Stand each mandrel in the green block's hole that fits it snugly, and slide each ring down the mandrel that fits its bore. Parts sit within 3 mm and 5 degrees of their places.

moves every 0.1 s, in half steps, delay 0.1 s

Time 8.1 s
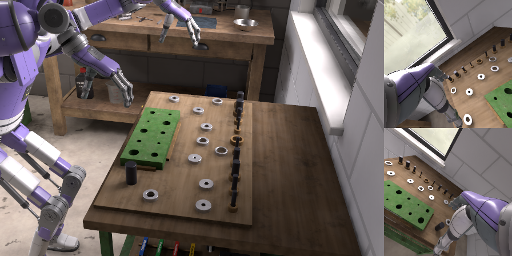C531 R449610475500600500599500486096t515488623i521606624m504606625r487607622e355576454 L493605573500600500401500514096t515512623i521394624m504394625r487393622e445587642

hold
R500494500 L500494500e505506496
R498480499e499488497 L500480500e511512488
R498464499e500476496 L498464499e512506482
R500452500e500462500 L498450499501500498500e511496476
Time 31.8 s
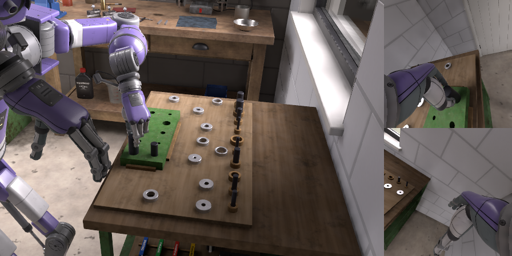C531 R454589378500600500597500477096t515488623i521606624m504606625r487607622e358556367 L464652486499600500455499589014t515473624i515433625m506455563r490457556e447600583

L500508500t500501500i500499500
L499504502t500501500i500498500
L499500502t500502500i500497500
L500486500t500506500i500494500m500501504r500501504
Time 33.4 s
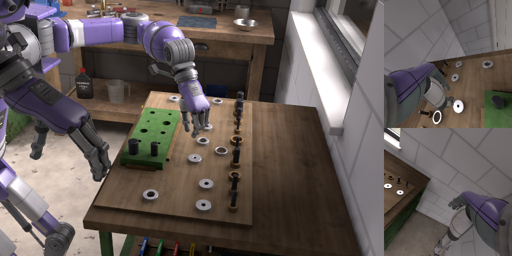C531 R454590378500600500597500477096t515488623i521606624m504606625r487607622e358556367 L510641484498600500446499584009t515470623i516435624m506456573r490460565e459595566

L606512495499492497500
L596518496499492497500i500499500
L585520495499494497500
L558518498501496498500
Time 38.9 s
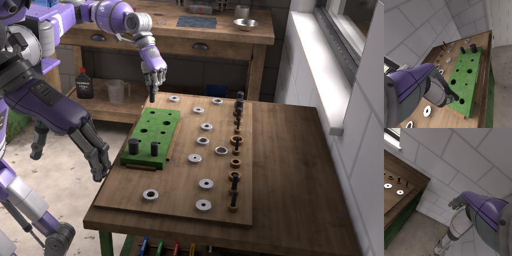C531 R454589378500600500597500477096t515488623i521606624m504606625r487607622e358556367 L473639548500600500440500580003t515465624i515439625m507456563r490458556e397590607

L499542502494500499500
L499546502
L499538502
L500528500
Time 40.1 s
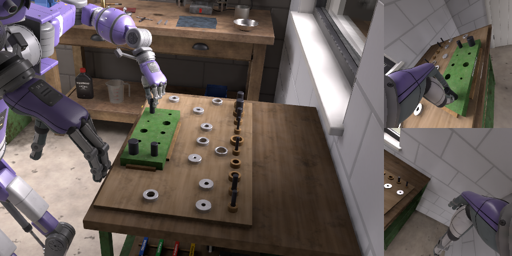C531 R454589378500600500597500477096t515488623i521606624m504606625r487607622e358556367 L473653548500600497440502580004t515466624i516438625m507456563r490458556e397590607

L500510500t500502500i500499500
Lt500502500i500498500
L500498500t500502500i500498500
L500482500t500506500i499494500m500500503r500501504
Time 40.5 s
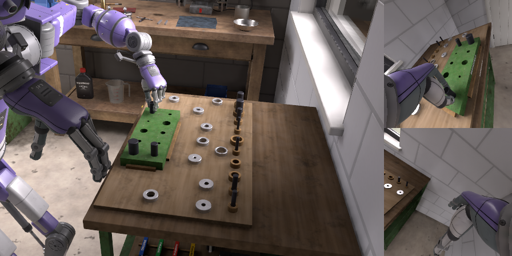C531 R454589378500600500597500477096t515488623i521606624m504606625r487607622e358556367 L473655548500600497440502580007t515468624i515436626m507456563r490458556e398590607

L503462499t500506500i500496500m500501504r500501505
L516436495m500501509r500501505
L533420491t500498500i500504500m500500509r500501507
L561426486500498500500t500493499i500506499r500501505
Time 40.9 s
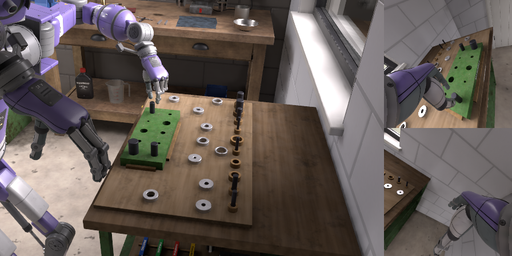C531 R454589378500600500597500477096t515488623i521606624m504606625r487607622e358556367 L476642547501600498440502580014t515474624i515432626m507457571r490459562e400590607

L585442478500496500500t500497500i500503500
L601466474502496501500i500501500r500500501
L607484472502496501500
L607500472e598508458
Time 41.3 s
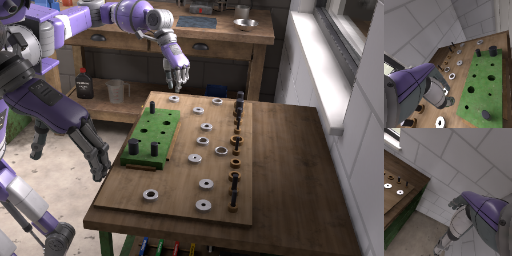C531 R454589378500600500597500477096t515488623i521606624m504606625r487607622e358555367 L496633542499600498438501578009t515470624i515435626m507456574r490460566e420592601

L610508471501496498500e596504450
L609516473e587504445
L606524474503496499500e588508437
L603530475504496497500e582510431
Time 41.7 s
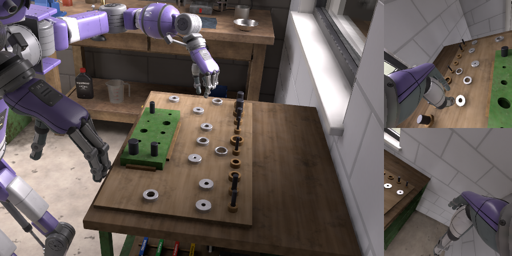C531 R454589378500600500597500477096t515488623i521606624m504606625r487607622e358555367 L520636536499600498436501577010t515471624i515435626m507456574r490460566e440594589

L606534474504496497500e575512423
L598536476502496497500e573514417
L587536479501496498500e564514414
L562530486
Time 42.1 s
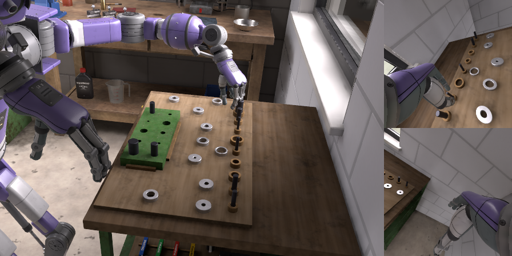C531 R454589378500600500597500477096t515488623i521606624m504606625r487607622e358555367 L540643531499600499434500575010t515471624i515435626m507456574r490460566e456596571

L538526494502498497500
L516516500
hold
hold
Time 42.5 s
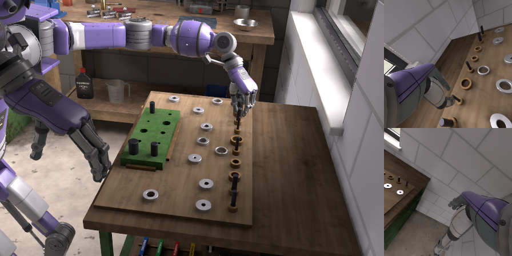C531 R454589378500600500597500477096t515488623i521606624m504606625r487607622e358555367 L545646530500600499434500575010t515471624i515435626m507456574r490460566e460598565

hold
hold
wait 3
L502510501
L502522501t500497500i500504500
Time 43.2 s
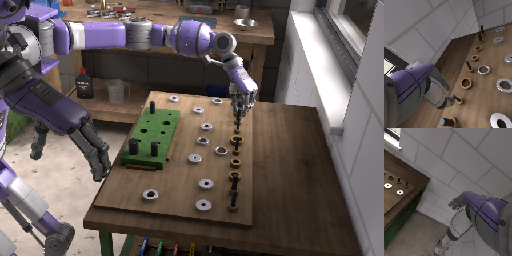C531 R454589378500600500597500477096t515488623i521606624m504606625r487607622e358555367 L545646530500600500434501575010t515471624i515435626m507456574r490460566e459598565

L500534500t500495500i500506500
L500540500i501506500
L500532500t500495500i501506500
L500522500t500496500i501506500
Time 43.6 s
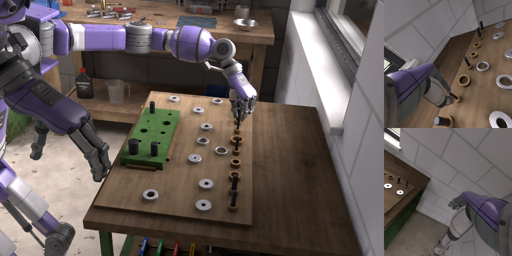C531 R454589378500600500597500477096t515488623i521606624m504606625r487607622e358555367 L545654530500600500434500575002t515466624i516441626m507456574r490460566e459602564

L500510500t500495500i501506500
Lt500499500i500504500
Lt501495498i501506497m499500499
Lt501491497i502510496m500500497r500500497
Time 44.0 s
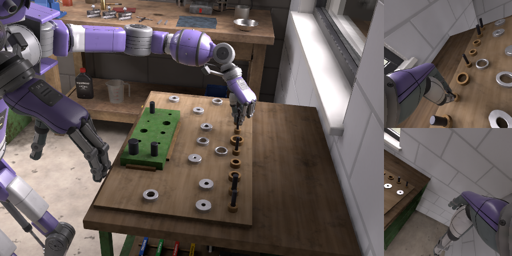C531 R454589378500600500597500477096t515488623i521606624m504606625r487607622e358555367 L545655530500600500434501575000t515464625i516444627m507456574r490460566e459602564

Lt501487496i502512495
Lt501488496i502511496m500500497r500500497
Lt501488496i501512496m500500497r500500497
L500498500m500500497
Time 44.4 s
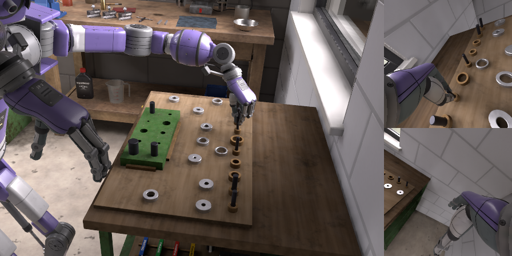C531 R454589378500600500597500477096t515488623i521606624m504606625r487607622e358555367 L545656530500600500434501575000t515462624i517445626m506456571r490460563e459602564

L500494500m500500497r500500497
L500482500t501493498i502509497m500500497r500499497
L497470501t501496499i501506498m500500497
L481456501r500499499
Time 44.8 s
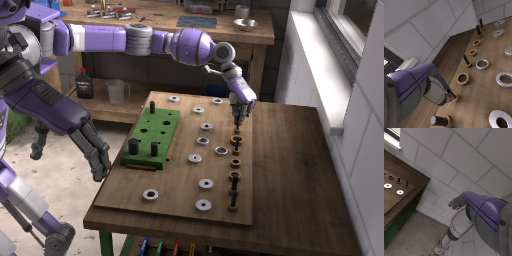C531 R454589378500600500597500477096t515488623i521606624m504606625r487607622e358555367 L545654530500600500434501575000t515461624i516448625m506456567r490460559e459602564

L459448500t501497499i501504498r500499500
L430454502499502502500t500496499i501508498e459474571
L406462505499504502500t500494498i501508497m500499499r500499499e443476583
L395472504499504502500t500493498i501508497m500499498r500499498e429482582
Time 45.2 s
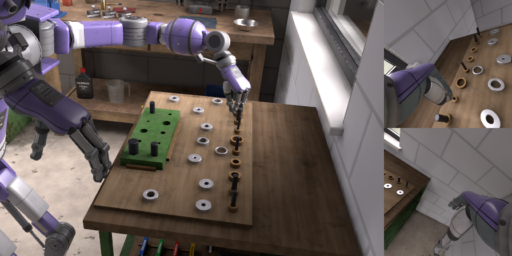C531 R454589378500600500597500477096t515488623i521606624m504606625r487607622e358556367 L535643530500600500434500575000t515460623i517448625m506456565r490458558e450596579

L392478504500504500500t501491497i502510496
L395482504499504502500i502510496m500500498
L392486504499504502500t501491497m500500499
L390490505499504502500t501494498i501507497m500499498r500499498
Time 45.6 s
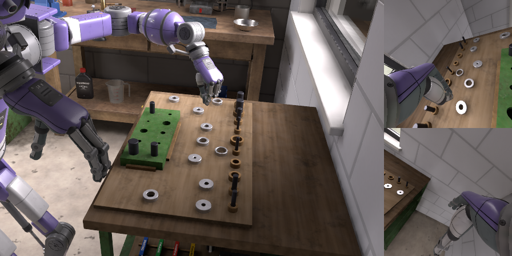C531 R454589378500600500597500477096t515488623i521606624m504606625r487607622e358555367 L515639531501600500436501577000t515459623i517449625m506455563r490457557e438594591

L391492503499504502500t500499499i500502499m500500501r499500500
L393494503500504504500m500501503r500501502
L393496503500504504500m500501504r500502504
L400498504499504502500m500501503
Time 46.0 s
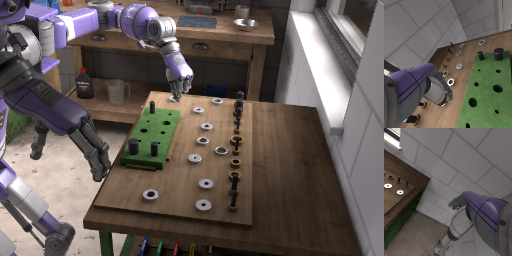C531 R454589378500600500597500477096t515488623i521606624m504606625r487607622e358555367 L489637532501600500438500579000t515460623i517449625m506456565r490458557e418592602

L409502504499504502500m500500502
L435508503t500502501i500499501m500501508r500501507
L461510501499502502500t500499501i500500501
L482506499e486504504
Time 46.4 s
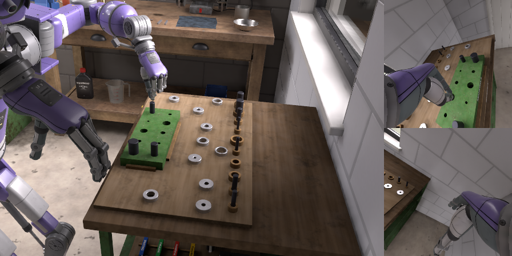C531 R454589378500600500597500477096t515488623i521606624m504606625r487607622e358555367 L471638533500600500440500580000t515461624i517447626m507457571r490459563e406590606

L496502500t500497500e499508502
Lt500499500i500504499
Lt501494498i501508497m500500499r500500499
Lm500500497r500500497
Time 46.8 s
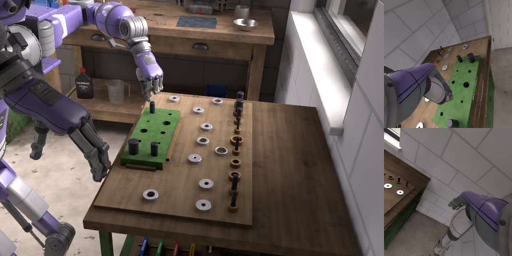C531 R454589378500600500597500477096t515488623i521606624m504606625r487607622e358555367 L470638533500600500440500580000t515461624i517448626m506457574r490460566e405591606

Lt501496499i501505499
L502500501t501496499m500500497
L514500499t501499499i500501499m500500499
L533502498t501505499i499491501m500500502r500500502
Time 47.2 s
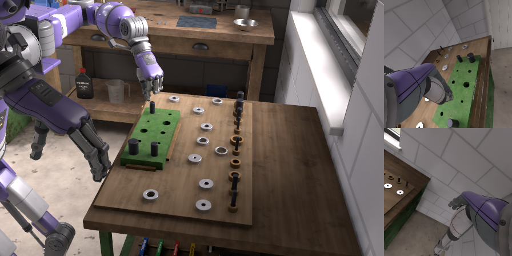C531 R454589378500600500597500477096t515488623i521606624m504606625r487607622e358555367 L471638533500600500440500580000t515462625i517450625m506457570r490460563e406591606

L563504498500498500500t500509500i497483502m500500504r500500503
L589506497500496500500t500509500i498486500
L603506495500496500500t500506500i499489499
L606508495501496498500t500502500
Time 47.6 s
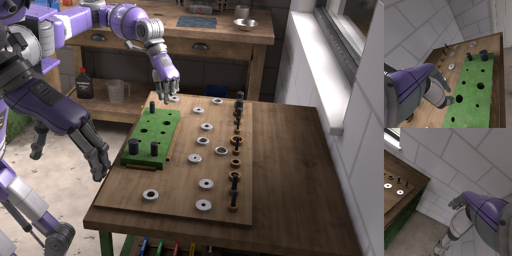C531 R454589378500600500597500477096t515488623i521606624m504606625r487607622e358555367 L486639532499600500439500579007t515470624i515439627m506457574r490460566e416592603

L608508496501496498500i500497499
L608508496501496498500e573502458
L607508497501496498500e573502451
L611508497501496498500e572506444
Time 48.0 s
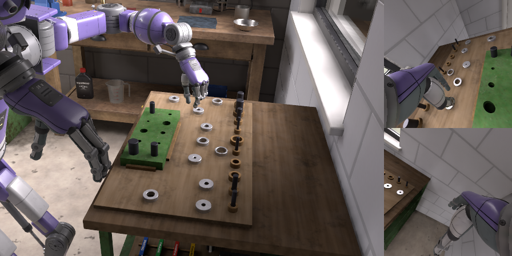C531 R454590378500600500597500477096t515488623i521606624m504606625r487607622e358556367 L509641531499600500437500578010t515471624i515436625m507457574r490460566e433594595

L611512497501496498500
L609512497501496498500
L601512494501496498500
L591514496501496498500
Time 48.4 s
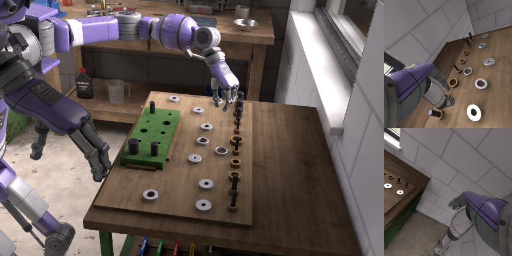C531 R454589378500600500597500477096t515488623i521606624m504606625r487607622e358555367 L532643530499600500435499576010t515471624i515436625m507457574r490460566e449596580

L567514498
L541512500502498497500
L520506502
hold
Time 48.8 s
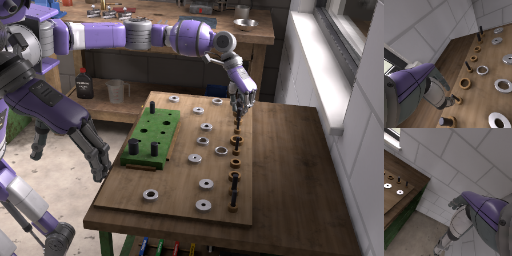C531 R454589378500600500597500477096t515488623i521606624m504606625r487607622e358555367 L545646530499600500434500575010t515471624i515436625m507457574r490460566e459598566

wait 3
L500500500
hold
hold
L500512500
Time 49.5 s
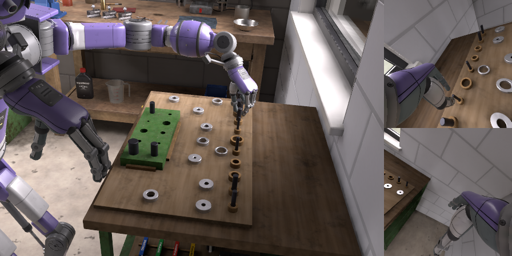C531 R454589378500600500597500477096t515488623i521606624m504606625r487607622e358555367 L545646530500600500434500575010t515471624i515436625m507457574r490460566e460598565

L498524499t500497500i500501500
L499534497t500495500i500503500
L501536498t500495500
L500534500t500495500i500503500
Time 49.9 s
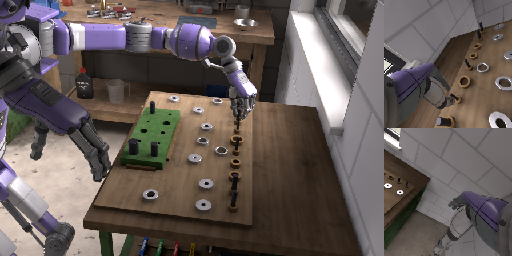C531 R454589378500600500597500477096t515488623i521606624m504606625r487607622e358555367 L545652529500600500434500575006t515468624i516437625m507457574r490460566e459601564

L500522500t500496500i500503500e500504500
L500510500t500496500i500503500
Lt500496500i500504500
Lt500496500i500504500
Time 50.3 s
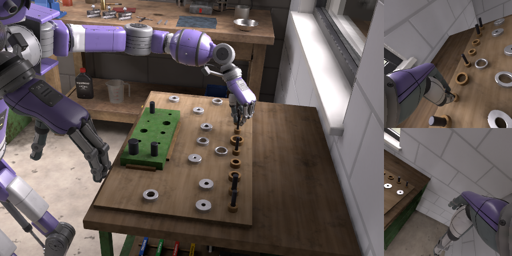C531 R454589378500600500597500477096t515488623i521606624m504606625r487607622e358556367 L545656530500600500434500575000t515463624i516441625m507457574r490460566e460602564

Lt500499500i500501500
Lt500496498i500504498m500500499
Lt501492497i501508497m500500497r500500497
Lt501489496i502510496
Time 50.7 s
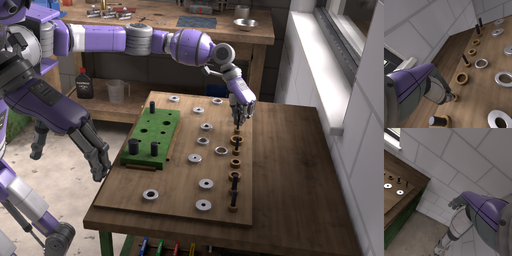C531 R454589378500600500597500477096t515488623i521606624m504606625r487607622e358556367 L545656530500600500434500575000t515462625i516442625m507457574r490460566e460602564

L500498500m500500497r500500497
L500494500m500500497r500500497
L500488500m500500497
L500484500i501509497m500500497r500500497
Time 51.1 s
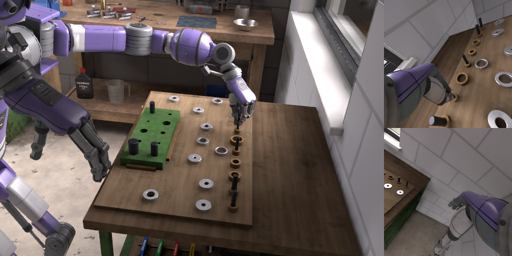C531 R454589378500600500597500477096t515488623i521606624m504606625r487607622e358556367 L545655530500600500434500575000t515461624i516443625m507457570r490459562e459601565

L500480500m500500497r500499497
L500478500
L500484500m500500497r500499497
hold
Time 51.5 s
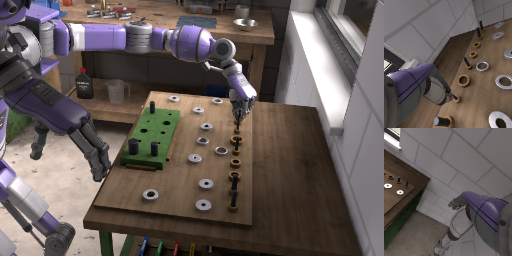C531 R454589378500600500597500477096t515488623i521606624m504606625r487607622e358556367 L545651529500600500434500575000t515461624i516443625m507456567r490459558e459600565

Lm500500497r500499498
hold
L497500501
L486492501m500499499r500499500
L468486500
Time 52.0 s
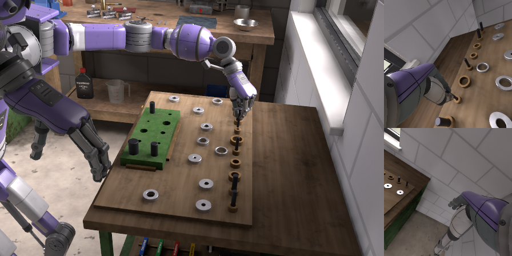C531 R454589378500600500597500477096t515488623i521606624m504606625r487607622e358556367 L545650529500600500434500575000t515461624i516443625m507456564r490457556e459599565

L439478503500502500500
L411476503499504502500
L397476505499504502500e435480581
L391478503499504502500
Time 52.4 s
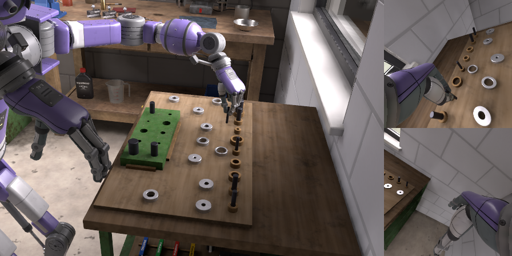C531 R454589378500600500597500477096t515488623i521606624m504606625r487607622e358556367 L533646530500600501435500576000t515461624i516443625m507455563r490457556e451598578

L392480504499504502500
L392482504498504503500
L391482503498504503500
L388484504499504502500
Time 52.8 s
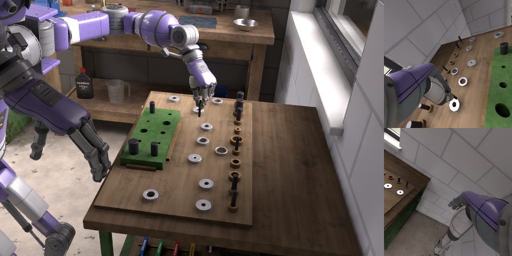C531 R454589378500600500597500477096t515488623i521606624m504606625r487607622e358556367 L506641531500600500437500577000t515461624i516443625m507455563r490457556e431594596

L391486503499504502500
L392486504501504503500
L400488504501504503500
L409494504498504503500
